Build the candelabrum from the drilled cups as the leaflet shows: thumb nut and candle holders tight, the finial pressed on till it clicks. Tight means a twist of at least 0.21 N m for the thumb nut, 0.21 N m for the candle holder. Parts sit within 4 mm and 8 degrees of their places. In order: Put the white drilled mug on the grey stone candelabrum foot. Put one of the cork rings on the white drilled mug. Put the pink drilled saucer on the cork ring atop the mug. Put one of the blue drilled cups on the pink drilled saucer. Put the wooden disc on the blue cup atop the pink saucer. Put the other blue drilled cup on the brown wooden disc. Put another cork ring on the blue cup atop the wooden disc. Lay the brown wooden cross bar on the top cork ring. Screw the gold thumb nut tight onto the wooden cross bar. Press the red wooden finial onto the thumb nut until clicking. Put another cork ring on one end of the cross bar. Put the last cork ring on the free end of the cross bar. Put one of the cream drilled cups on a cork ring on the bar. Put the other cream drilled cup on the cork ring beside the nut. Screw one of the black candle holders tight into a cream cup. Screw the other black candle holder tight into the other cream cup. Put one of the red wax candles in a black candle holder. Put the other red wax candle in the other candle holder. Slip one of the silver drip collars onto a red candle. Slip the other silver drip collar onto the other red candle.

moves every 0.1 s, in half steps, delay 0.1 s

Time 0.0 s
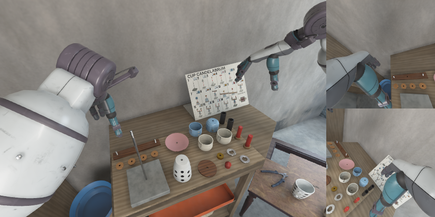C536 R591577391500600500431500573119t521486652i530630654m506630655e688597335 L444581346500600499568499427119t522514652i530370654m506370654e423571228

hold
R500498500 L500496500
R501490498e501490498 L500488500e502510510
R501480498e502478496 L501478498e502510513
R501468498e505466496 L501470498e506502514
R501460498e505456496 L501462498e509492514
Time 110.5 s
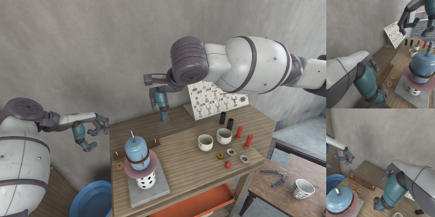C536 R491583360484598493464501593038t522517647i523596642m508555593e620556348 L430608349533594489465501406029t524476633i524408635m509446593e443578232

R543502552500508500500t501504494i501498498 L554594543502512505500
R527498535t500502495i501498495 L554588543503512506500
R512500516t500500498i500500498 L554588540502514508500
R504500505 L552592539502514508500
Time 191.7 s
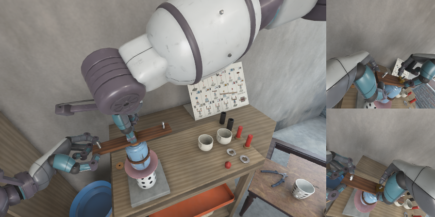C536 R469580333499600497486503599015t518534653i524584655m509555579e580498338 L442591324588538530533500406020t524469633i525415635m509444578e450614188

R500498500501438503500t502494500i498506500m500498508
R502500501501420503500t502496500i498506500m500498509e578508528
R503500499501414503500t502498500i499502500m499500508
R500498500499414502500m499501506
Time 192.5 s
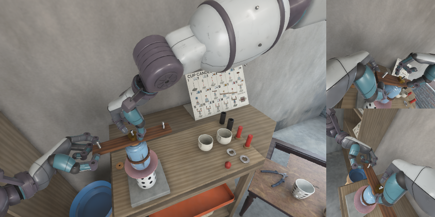C536 R468580333500600498415501552025t521527653i522590654m509554593e601502345 L442591324588538530533500406020t524469633i525415635m509444578e450614188

hold
R498506499t501501500
R498510499t500504501i500497501
R498508499500502500500
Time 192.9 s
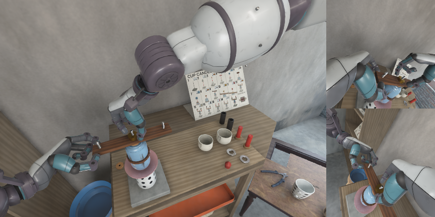C536 R468581334499600497414501552024t521528653i522590654m509554593e602504346 L442591324588538530533500406020t524469633i525415635m509444578e450614188

Rt500504500i500496500
Rt500505500i501494500
Rt500505500i501493500
R500500500500502500500t500504500
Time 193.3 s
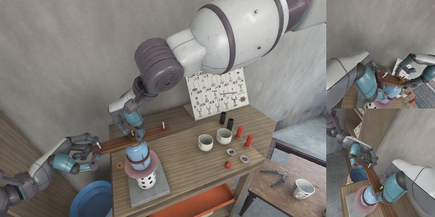C536 R468581333499600498415501552016t521533653i523584655m509554593e602504346 L442591324588538530533500406020t524469633i525415635m509444578e450614188

Rt500504500i501494500
Rt500504499i500494499
R500502500500504500500t501513496i502486496m500500497
R500502500500518500500t502521494i503478493m500499496
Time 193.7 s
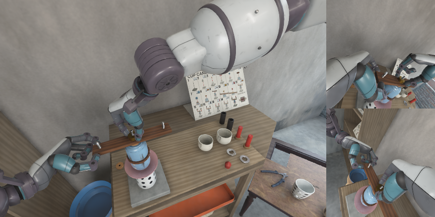C536 R468581334499600498416500554013t521535653i523582655m509554592e602504346 L442591324588538530533500406020t524469633i525415635m509444578e450614188

R502502501499534497500t502523493i504477492e477486492
R502500501499546497500t503524493i504477492m500500496
R500500500501550498500m500500496
R503500499501552498500t506524493m500500496e454484485
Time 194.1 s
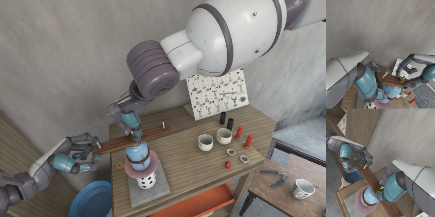C536 R468581333499600497431501572011t518536653i524580655m509554588e598502345 L442591324588537530533500406020t524469633i525415635m509444578e450614188

R503500499501552498500i502478493m500500496
R503500499499552497500
R503500499500552496500t511523493m500500496e445490480
R503500499500554496500
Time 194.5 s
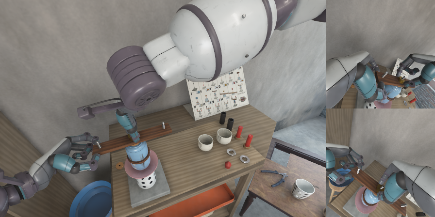C536 R468581334498600497464503593010t515536652i524580655m509554583e587500341 L442591324588538530533500405020t524469633i525415635m509444578e450614188

R503500499502550496500t513524493m500501497e447488476
R503500499501534498500
hold
Rt514523493m500501499
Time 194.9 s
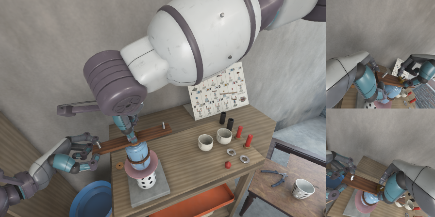C536 R468581334498600497487502599011t515536652i524580655m509555580e581499339 L442591324588537530533500405020t524469633i525415635m509444578e450614188

hold
R501500498501502498500t510518495i501483495
Rt503506499i500494499
Rt499500500i500501500m500499501
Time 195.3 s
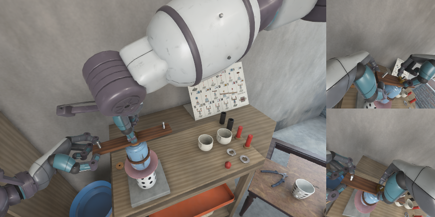C536 R468581334499600498487502599012t516535653i524580655m509556579e580499338 L442591324588538530533500405020t524469633i525415635m509444578e450614188

Rt499500500
Rt500499500i500501500
hold
Rt501497500i500502500
R501490498t503492500i499506499m500500504
R501478498t504491500i498510499m500500507
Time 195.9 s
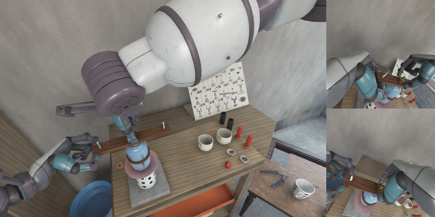C536 R468581333499600498488502599016t516533653i524584655m509555580e580499338 L442591324588538530533500406020t524469633i525415635m509444578e450614188

R500460500t504493500m500500507
R500452500t503497500i498503500m500500507
R500454500m500500506e506474494
R500468500
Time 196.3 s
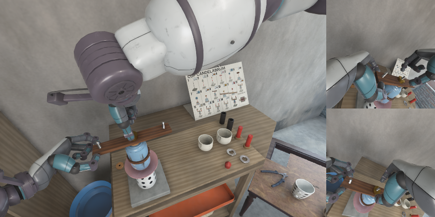C536 R469573333499600498488502599028t520525653i522592654m509554589e581496338 L442591324588538530533500406020t524469633i525415635m509444578e450614188

R498484499t501500500i500499500
Rm499500501
hold
R500500500
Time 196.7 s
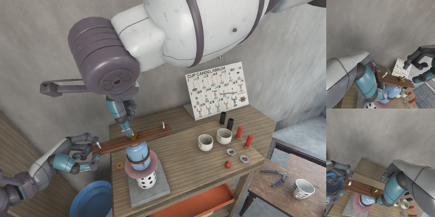C536 R468570333499600498488502599028t521525653i522591654m509554592e581493337 L442591324588538530533500406020t524469633i525415635m509444578e450614188

Rm500500501
hold
hold
R502498501
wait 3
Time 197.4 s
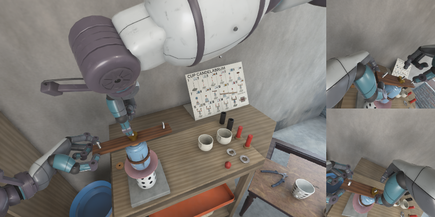C536 R469570333499600498488502599027t521525653i522591654m508554593e582493337 L442591324588537530533500406020t524469633i525415635m509444578e450614188

hold
Rt500496501i501506501m500500505
Rt500484502i501517502m499506526
Rt500473501i508530501m498535552
Rt501471499i510530499m500562554
Rt501477497i509517498m501563533
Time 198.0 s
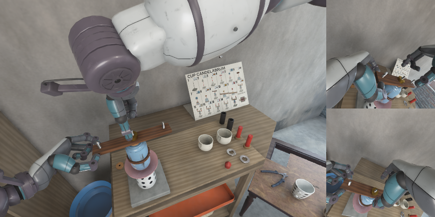C536 R469570333499600498488502599081t521500654i528620656m506583645e582493337 L442591324588538530533500406020t524469633i525415635m509444578e450614188

Rt500486498i505510498m503540510
Rm502522501
Rm501511500
hold
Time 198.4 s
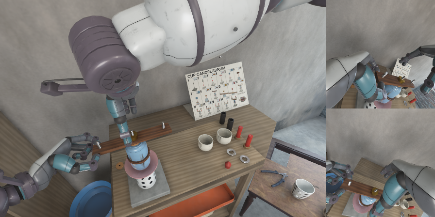C536 R469570333499600498488502599119t521487652i533629654m509627655e582493337 L442591324588538530533500406020t524469633i525415635m509444578e450614188

hold
R512508502500498500500t500509502i500495501m500498500
R530516507500496500500t500512502i500491501m500494500
R559528513500492500500t500514501i500489501m500490500
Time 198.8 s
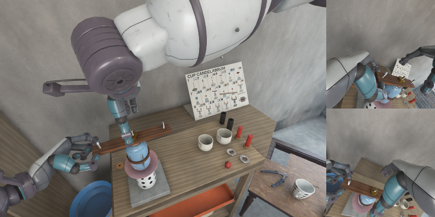C536 R470571334499600498487502599117t521490653i533627654m509629655e582493338 L442591324588537530533500406020t524469633i525415635m509444578e450614188

R581536518500488500500t500512500i500489500m500489500e580512529
R595544521500486500500t500510500i500490500m500489500e597516531
R599546523500486500500t500510500i500489500m500489500e603518528
R597544522498486499500t500511500i500489500m500489500e605520524
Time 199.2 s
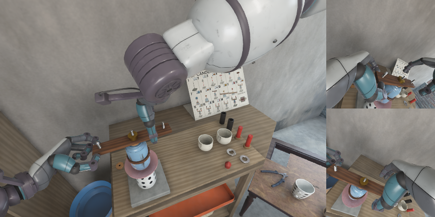C536 R489580338499600499477501597085t521507653i533611655m509614655e603497344 L442591324588538530533500406020t524469633i525415635m509444578e450614188

R597546522498486499500t500511500i500489500m500489500e603524519
R598548520500486500500t500510500i501490500m500489500e605530515
R599546523500488500500t500509500i501489500m500489500e612528510
R600546521501486498500t500508500i500501500m500489500e611530505
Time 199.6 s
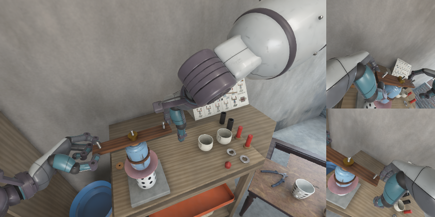C536 R509589342499600499468501595059t521520653i534598655m509600655e625502347 L442591324588538530533500406020t524469633i525415635m509444578e450614188

R597546522501486498500t500508500m500489500e609532499
R596550519500486500500t500498500i500497500m500499500e612536494
R593550520500488500500t501504499i499488499m500499499e612538489
R591558517498486499500t500500499i500497500m500497500e606540484
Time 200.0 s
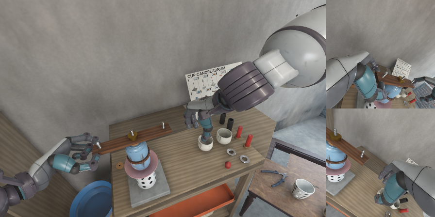C536 R526598346500600499460501592051t521524653i534598655m509593655e642507347 L442591324588537530533500406020t524469633i525415635m509444578e450614188

R588566513498486499500t500504500i500500499e599544480
R581572509500486500500i500499500m500496500e591544478
R576580506500486500500t500503501i500495500m500497500e585552477
R570582505500486500500t500502500e584568474
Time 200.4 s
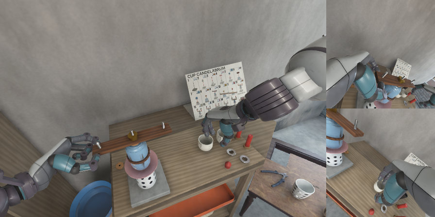C536 R544612348500600499451501587043t521527653i533593654m509589654e662516343 L442591324588537530533500406020t524469633i525415635m509444578e450614188

R567588502500486500500i500495500m500499500
R564590500500488500500t500506499i500497500m500497499
R557580499502488501500t501514497i499494499m500493498e559554470
R544564498500490500500t500499500i501500500m500501500e547546475
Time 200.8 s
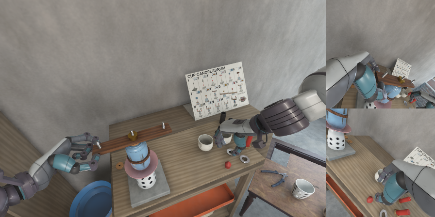C536 R558631349501600500442501581032t522534652i533587654m509585654e680531336 L442591324588538530533500406020t524469633i525415635m509444578e450614188

R530542500500494500500i501500500m500503501e532528483
R513520500e513510493
hold
R500502500i499500500
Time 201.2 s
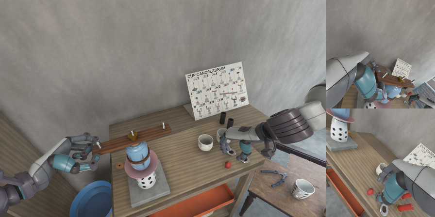C536 R563637349501600500440501580037t521529653i534587654m509587654e684535334 L442591324588538530533500406020t524469633i525415635m509444578e450614188

hold
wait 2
R494514494
R489528492
R487546491
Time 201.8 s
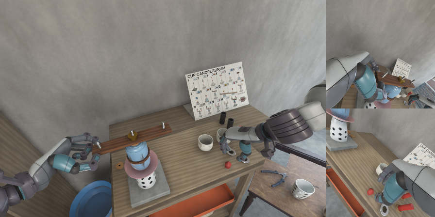C536 R562638348501600500440501580038t521529653i533587654m509587654e683535334 L442591324588538530533500406020t524469633i525415635m509444578e450614188

R489554494
R496558495e476522512
R500554500e482518508
R501540498e488514505
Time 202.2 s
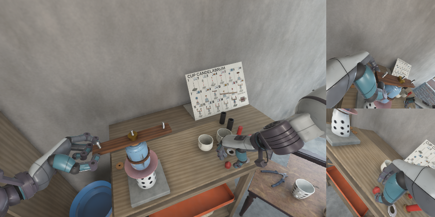C536 R560648347501600500440501580038t521529653i533587654m509587654e678540337 L442591324588538530533500406020t524469633i525415635m509444578e450614188

R501526498
hold
hold
hold
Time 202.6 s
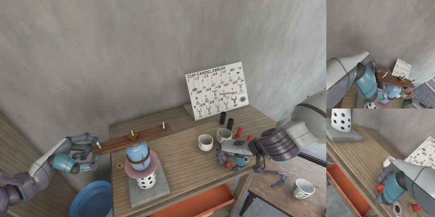C536 R560654347501600500440501580038t521529653i533587654m509587654e675542338 L442591324588538530533500406020t524469633i525415635m509444578e450614188

R500500500
Rt500501500i500499500m500498500
Rt500505500i500496500m500495500
hold
Ri500496500m500495500
Rt500503500i500496500m500495500
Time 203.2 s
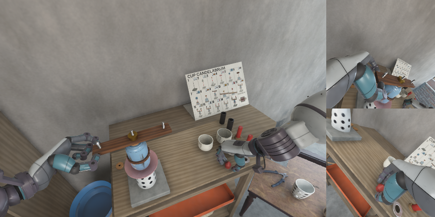C536 R560654347501600500440501580031t522532653i533584654m509583655e675542338 L442591324588537530533500406020t524469633i525415635m509444578e450614188

Rt500503500i500496500m500495500
Rt500503500i500496500m500495500
Rt500504500i500496500m500495500
Rt500504500i500496500m500495500
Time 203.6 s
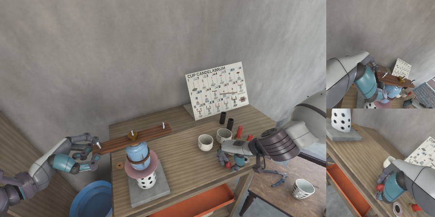C536 R560654347501600500440501580023t522536653i533580654m509578655e675542338 L442591324588538530533500406020t524469633i525415635m509444578e450614188

Rt500499500i500496500m500500499
Rt500501500i501500500m500499499
Rt500506499i500499500m500497499
R500498500t501511498i500498499m500495499
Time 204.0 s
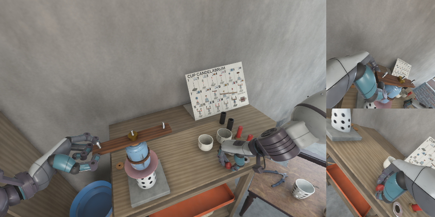C536 R560654347501600500440501580020t522536653i534577655m509576654e675542338 L442591324588538530533500406020t524469633i525415635m509444578e450614188

R500488500t500509498i499497499
R500476500t500509498i499495499m500494498
R500470500i499495499
R500472500
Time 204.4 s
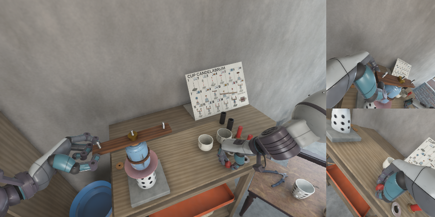C536 R560652347501600500440501580017t522538653i534577655m509575655e676541337 L442591324588538530533500406020t524469633i525415635m509444578e450614188

R499482502m499494498
R500492500
R500498500t500510498
Rt500510497
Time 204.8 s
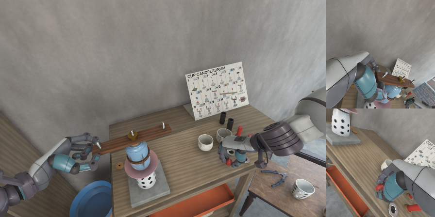C536 R560648347501600500440501580017t522538653i534576655m509575655e678540337 L442591324588537530533500406020t524469633i525415635m509444578e450614188

hold
hold
R500484500
R500464500e511480497
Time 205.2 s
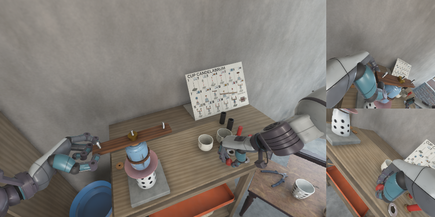C536 R560648347501600500440501580017t522538653i534576655m509574655e678539337 L442591324588538530533500406020t524469633i525415635m509444578e450614188

R500432500e523468492
R498408499e527462487
R492392494e524460488
R482392486t500511497i499495498e509460496
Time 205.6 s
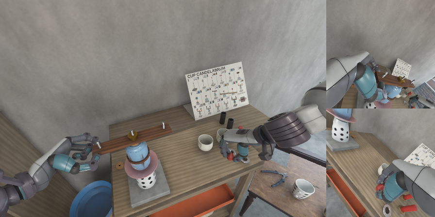C536 R560633347500600500440500580017t522538653i534576655m509574655e683532334 L442591324588538530533500406020t524469633i525415635m509444578e450614188

R467402473t500512497m500494497e486464509
R450410462e462466520
R436426450e437466532
R427440441e416464539
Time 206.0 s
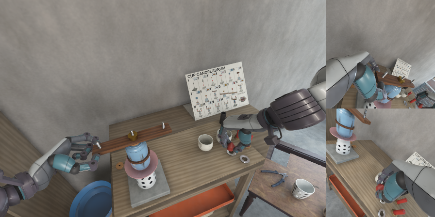C536 R554615342500600500440500580016t522538653i533576654m509574654e680527336 L442591324588538530533500406020t524469633i525415635m509444578e450614188

R423446436e401464540
R420444437e394464537
R420446442500498500500e397462531
R416444449e392458524
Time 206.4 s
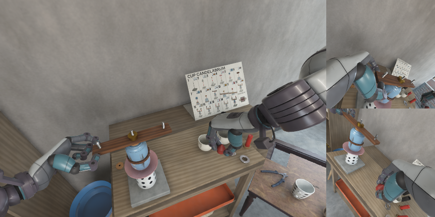C536 R537602329501600500440501580017t522538653i533576654m509574654e656518345 L442591324588537530533500406020t524469633i525415635m509444578e450614188

R413446458e390458519
R407444471e393458513
R403444487e397462506
R403446498e404464501
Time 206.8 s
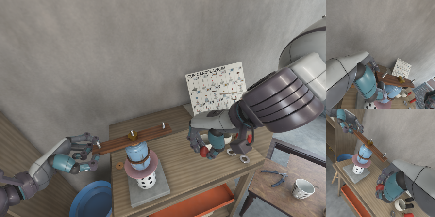C536 R521592322500600500439500579017t522538653i533576654m509574654e640512348 L442591324588537530533500406020t524469633i525415635m509444578e450614188

R401448511e412468499
R402450523e417474494
R401452529e422478493
R402450531e424478489
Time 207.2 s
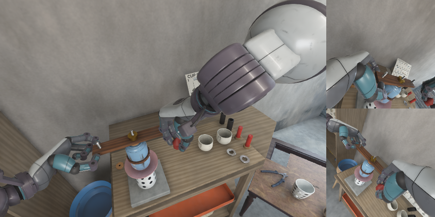C536 R501581323501600499439501579017t522538653i533576654m509574654e621505348 L442591324588537530533500406020t524469633i525415635m509444578e450614188

R403452530e427480488 Lt501492498i502512495
R404452531e428482487
R405456529e427484484
R412466528e432490484
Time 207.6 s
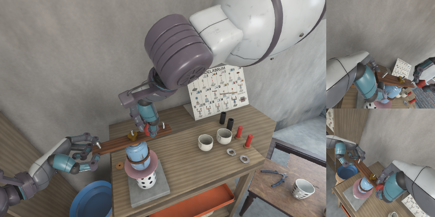C536 R481571330501600499439502579017t522538653i533576654m509574654e606500346 L442591324588538530533500406020t524470633i525415635m509444578e450614188

R443492517
R476520507
R499524502
hold
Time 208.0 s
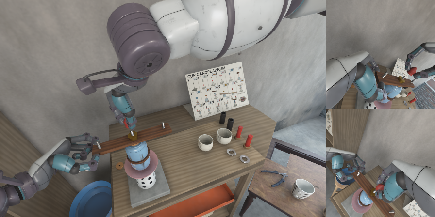C536 R469569333501600499439502579017t522538653i533576654m509574654e595500344 L442591324588537530533500405020t524470634i525415635m509444578e450614188

R502500501
hold
hold
hold
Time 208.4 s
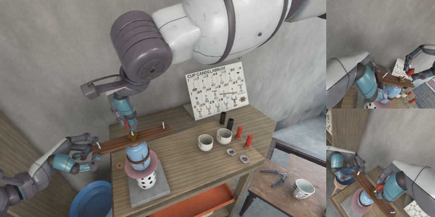C536 R469570334500600499439501579017t522538653i533576654m509574654e596501344 L442591324588537530533500405020t524470633i525415635m509444578e450614188

R500504500
R499510497501500498500
R499514497
R499516497503502499500
R501516498
